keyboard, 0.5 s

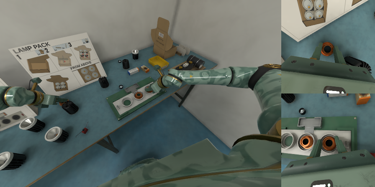R 56 457 404, -48 78 41, 65 0 76, 43. L -475 469 316, 9 86 51, 98 0 -18, 36. Base. Camera 497, 0 79 61, 100 0 0

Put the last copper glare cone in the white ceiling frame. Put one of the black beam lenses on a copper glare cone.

R> a28 r25 w8 k1 e3 l1 z13 L> d43 r37 w28 x6
